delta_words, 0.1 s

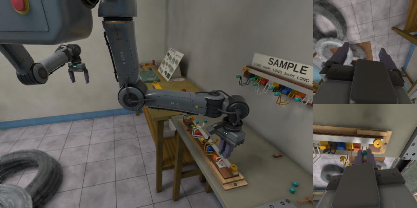R 275 477 496, 0 100 -1, 48 0 -88, 15. L -525 385 1087, 0 100 0, 99 0 -15, 94. Base. Camera 1387, 0 46 89, 100 0 0

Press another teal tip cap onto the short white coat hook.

R up 2 tipaway 0 open 11 L right 0 B500500500
